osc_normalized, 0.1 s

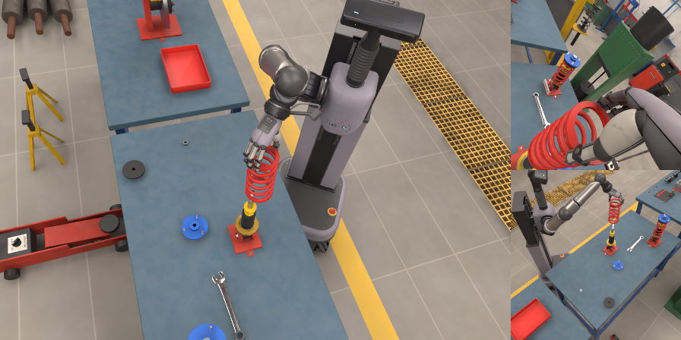R 565 -187 520, 8 12 -99, 92 -39 2, 70, tips 12 -2 105, 17 80 106, 3 83 105, -11 80 103. Base. Camera 1152 -117 1349, -54 -9 -83, -29 95 9

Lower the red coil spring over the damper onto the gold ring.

[-0.004, -0.005, -0.001, 0.000, 0.000, 0.000, -0.37, 0.000, 0.000, 0.000, 0.000, 0.000, 0.000, 0.000, 0.000, 0.000, 0.000, 0.000, 0.000, 0.000, 0.000, 0.000]
